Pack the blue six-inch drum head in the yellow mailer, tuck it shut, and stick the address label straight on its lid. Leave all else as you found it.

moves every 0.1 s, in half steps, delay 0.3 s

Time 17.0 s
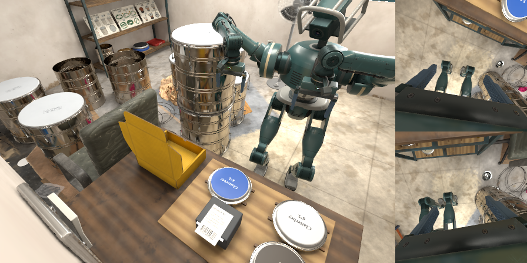C542 R534637471500600499411500545110e528584546 L603630413499600500411499546110e676588404

hold
R500496500 L500496500
R500488500e500488500 L500488500e500488500
R500478500e500476500 L500478500e500476500
R500468500e500466500 L500468500e500466500
R500460500e500460500 L500460500e500462500
R500450500e502456501 L500450500e499456502
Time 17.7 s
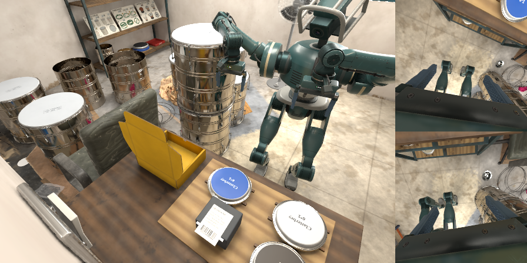C542 R534635471500600499411500545110e528583547 L603628413499600500411499546110e676587404

R500450500e502456501 L500452500e499456502
R500454500e500458500 L500454500e499458502
R500460500e500460500 L500460500e500460500
R500462500e500460500 L500460500e500460500
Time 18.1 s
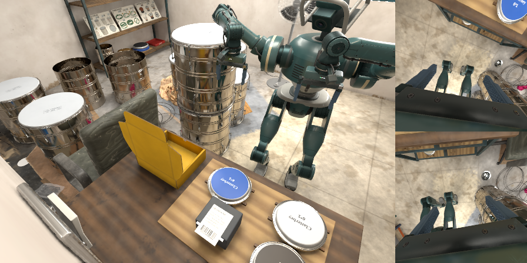C542 R534625471500600499411500545110e529574547 L603618413499600500411499546110e676579404

R500460500e500460500 L500460500e500460500
R500460500e500460500 L500460500e500460500
R500460500e500460500 L500460500e500460500
R500462500e500460500 L500462500e500460500
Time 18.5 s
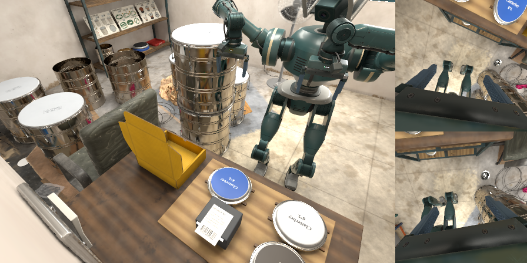C542 R534616471500600499411500545110e529565546 L603609413499600500411499546110e676569404

R500460500e500460500 L500460500e500460500
R500462500e500460500 L500462500e500460500
R500462500e500460500 L500462500e500460500
R500462500e500462500 L500462500e500460500
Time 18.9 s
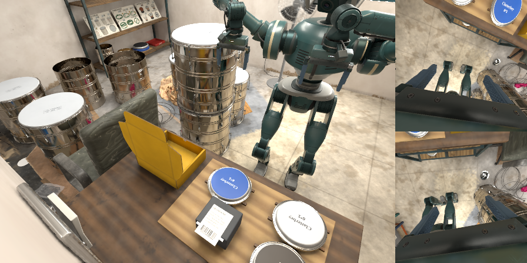C542 R534607471500600499411500545110e529556546 L603600413499600500411499546110e676561404

R500462500e500462500 L500460500e500462500
R500462500e500462500 L500460500e500462500
R500462500e500462500 L500462500e500462500
R500462500e500462500 L500464500e500462500
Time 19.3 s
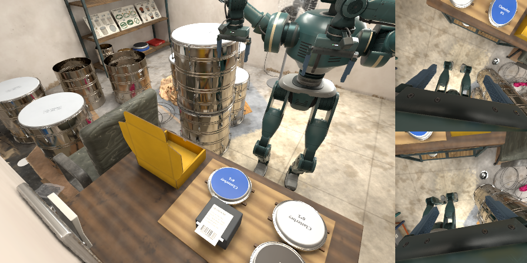C542 R534599471500600499411500545110e529548546 L603592413499600500411499546110e676552404

R500462500e500462500 L499464502e500462500
R500468500e497464501 L500468500e501464498
R500478500e496468501 L500476500e501470496
R500488500 L500488500e501484496
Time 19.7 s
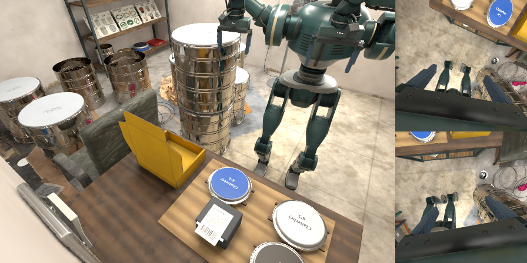C542 R534590471500600499411500545110e529539546 L603584413499600500411499546110e676544404

R500496500 Le500494500
hold
hold
hold
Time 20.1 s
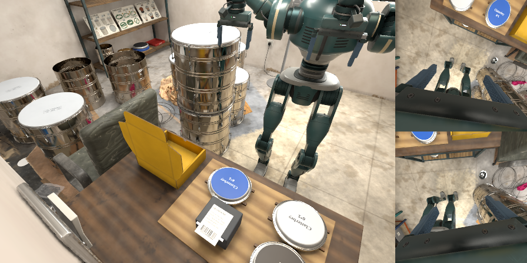C542 R534586471500600499411500545110e528533546 L603579413499600500411499546110e676537404

hold
B501499500
B504496499
B509491497
B514487496
B518483495
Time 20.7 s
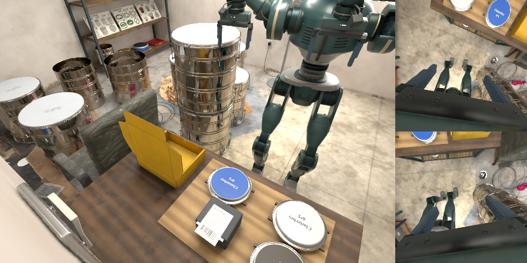C542 R534586471500600499411500545110e528533546 L602579413499600500411499546110e676537404

B522479493
B525475492
B528472492
B531469491
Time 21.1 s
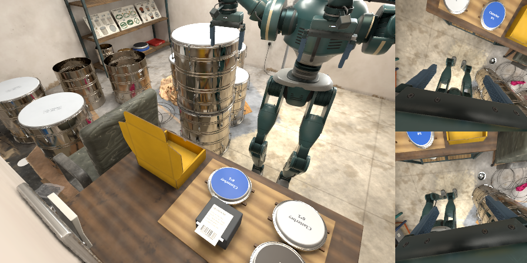C542 R525586470500600499411500546110e521533545 L593579410499600500412499547110e668537401

B534467490
B536465489
B537464489
B538463488
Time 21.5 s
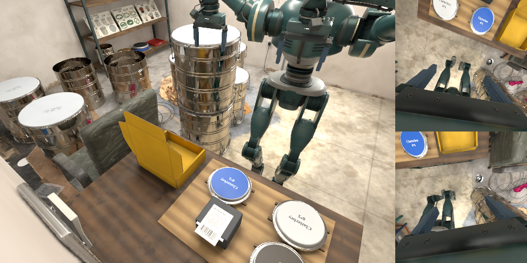C542 R507586468500600499413500549110e506533543 L573579407499600500413499550110e649537395

B539462488
B539461488
B538462488
B537463489
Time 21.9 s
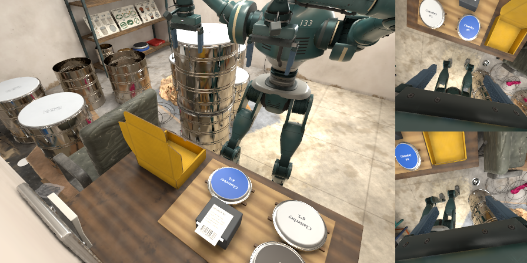C542 R484586466500600499414500552110e486533541 L548579402499600500415499553110e624537388

B536465489
B535466490
B532469490
B529471491
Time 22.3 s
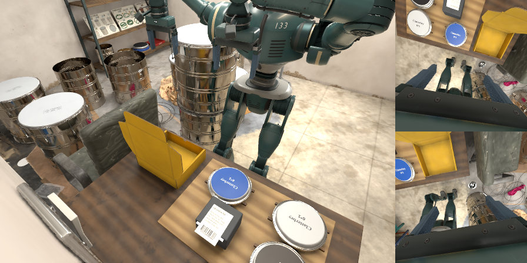C542 R460586464500600499416500555110e465533540 L521579398499600500417499556110e597537382

B526475492
B523478494
B519482495
B514486496
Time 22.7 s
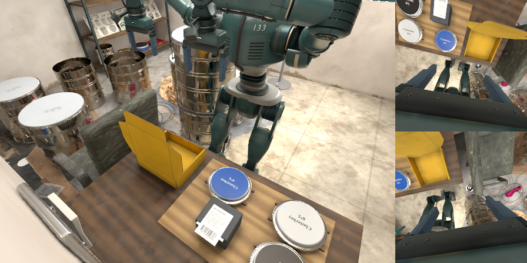C542 R441586464500600499418500557110e447533539 L500579396499600500419499558110e574537377

B510490496
B506494498
hold
hold
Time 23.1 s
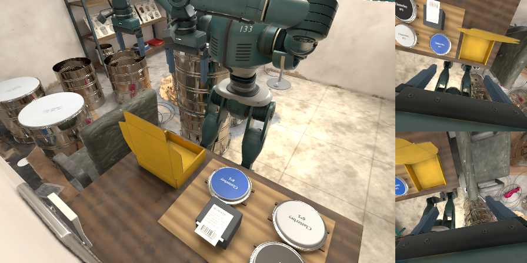C542 R430586463500600499419500558110e436533538 L488579395499600500419499559110e561537375

hold
hold
hold
hold
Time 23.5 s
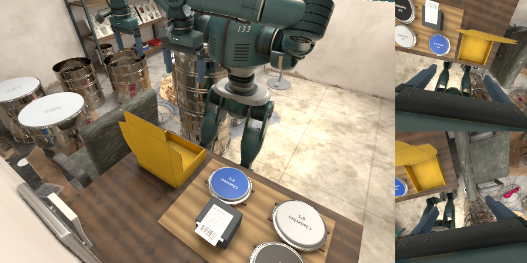C542 R429586463500600499419500559110e434533539 L487579395499600500420499559110e558537374

hold
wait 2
R497502503498502499500
R492502510498506499500
R490504516497510497500
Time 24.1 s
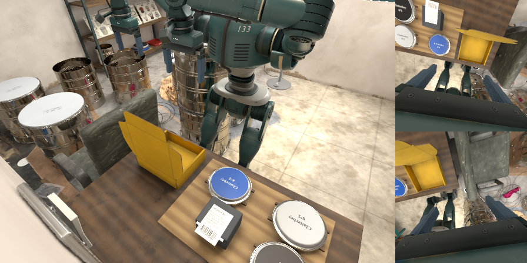C542 R429586463500600499419500559110e434533538 L487579395499600500420499560110e559537374

R487508519495512496500e501522523
R487512521495514496500e501526528
R487516521494516494500e499534529
R489520521492516491500
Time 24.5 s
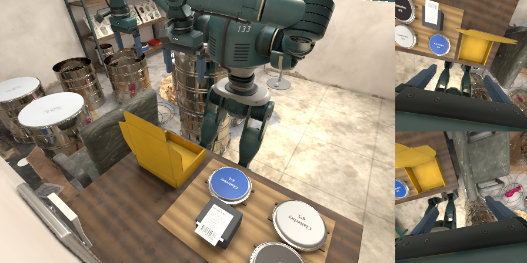C542 R428587465501600498421502562110e434536541 L487579395499600500420499559110e559537374

R489524520492516491500
R495530515493516489500
R499534510494514487500e489562520
R504536501494510487500e485568512
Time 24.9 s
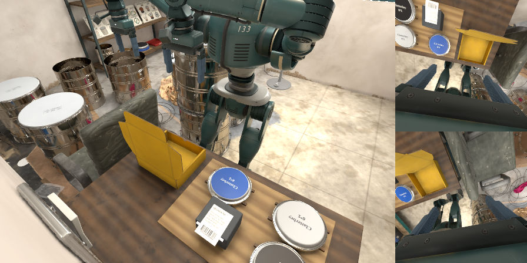C542 R425590470505600492429509570110e434544548 L487579395499600500420499559110e559537374

R510538491494508487500e480574502
R517540480494506485500e478570490
R522538472496502486500e474568478
R527534465498496489500e471568467
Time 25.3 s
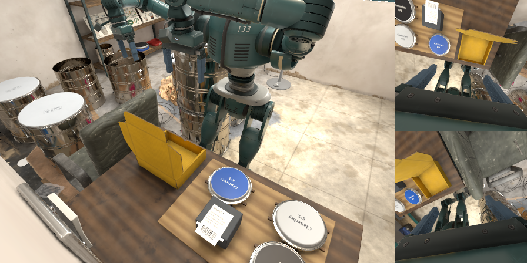C542 R424597472513598485438520576110e431558552 L487579395499600500420499559110e559537374

R532530456499492491500e470560456 Le500500500
R535524453499490496500e471548450
R542520445501488498500e467542434
R541516446504486501500e469530428
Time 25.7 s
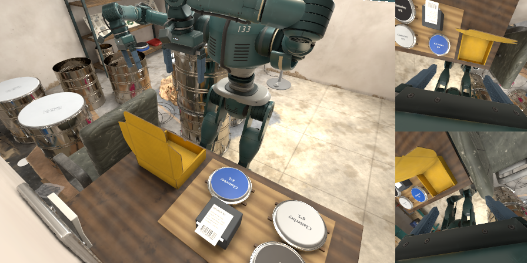C542 R429605466523596482442528576110e426573548 L487579395499600500420499559110e559537374

R539510452504486506500e474514434
R538504456504486508500e478504435
R535502459503486510500e481496437
R531500464504486512500e484488440
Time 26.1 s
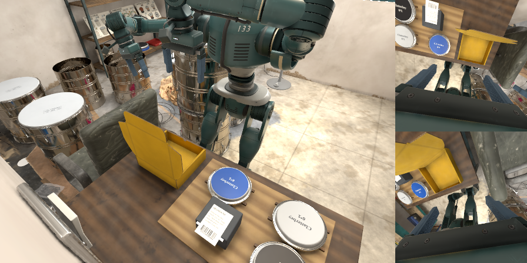C542 R437610455526595485436528571110e419582534 L487579395499600500420499559110e559537374

R525498468506488515500e487484439
R522496474504490514500e491484446
R517496480504492514500e495482454
R513496486504492514500e495476465
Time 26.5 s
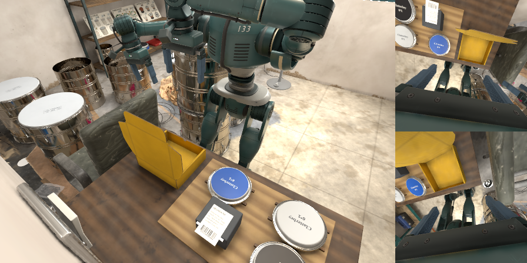C542 R444610446520598491427521565110e415581520 L487579395499600500420499560110e558537374

R511498487502494511500e499478472
R508498490502496507500e499488478
R504498495501498504500e500492487
R501500498
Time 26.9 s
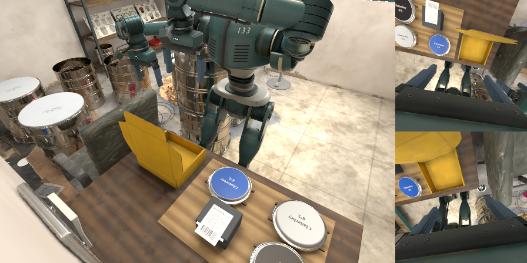C542 R448609442509599496421510560110e413577510 L487579395499600500420499559110e558538375

hold
hold
R522518480500498500460 L527532484500500500460
R541538461500498500460 L551562467500500500460
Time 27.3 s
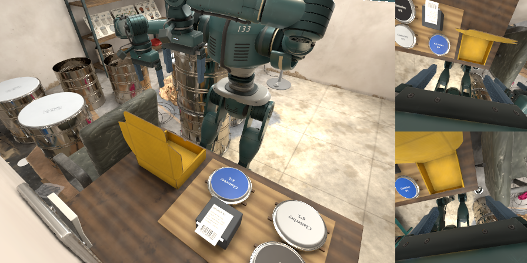C542 R449609440505600497419506559110e413574507 L487579395499600500420499560110e558537374

R550546452499500502460 L563574456502500501460
R547544455499500502460 L560572459502500501460
R546544458500500500460 L556572464502500501460
R546544458500500500460 L556570464500500500460e566536480
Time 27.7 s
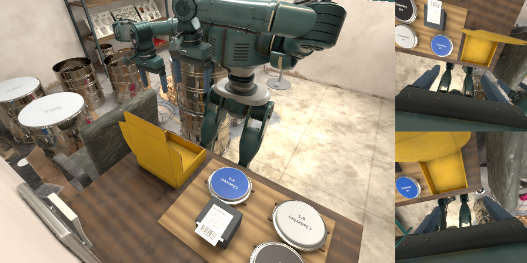C542 R455614435505600497419506558095e413576501 L494588390499600500420499559091e564541370

R544544456498500499460 L556570464500500500500e564532486
R544542458498500499464 L556568464
R543542460 L554568465502500501500
R541542461 L551568467
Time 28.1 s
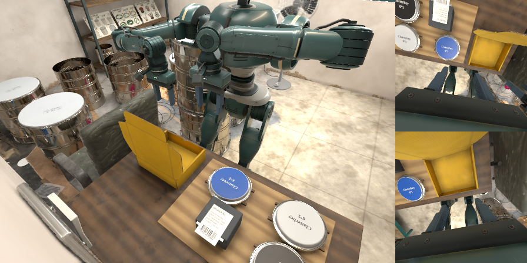C542 R465624425505600497419506558059e416581487 L507604382498600501420498559055e579550364

R541542461e526516450 L551566467
R540542463 L551564467
R540542463 L551564469499498502500
R539542465 L549564468
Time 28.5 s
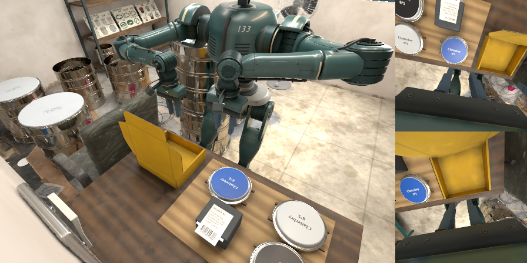C542 R474633416505600497419506558027e420586475 L518619374498600502420497559038e592558362

R537540464 L548564470502500501500
R535540465 L546564469e543522510
R535542465 L546564471
R536542468 L543562472
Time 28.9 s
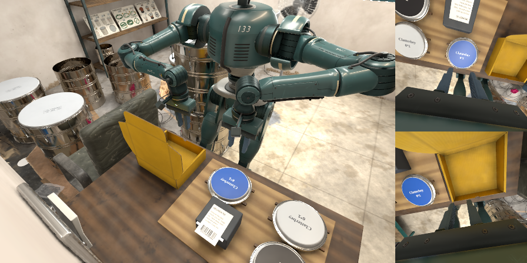C542 R483643408505600497419506558027e427590465 L529633367497600502419496559038e604566363

R534542469 L541562472
R531542470 L541562472501498503500
R529542470 L540562476
R529544472 L537562477
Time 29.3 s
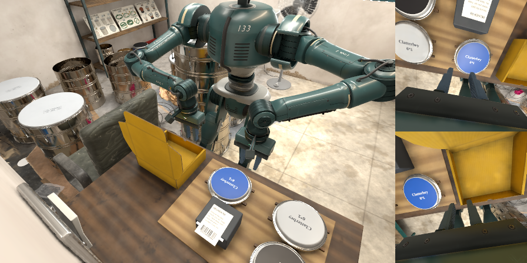C542 R490652401505600497419506558027e434595457 L539647360497600503419496559038e612571365

R527546475 L535562478
R524546479 L532562479
R518546483e526516486 L527562482
R513546487499498502500 L520560486499500502500e496514499
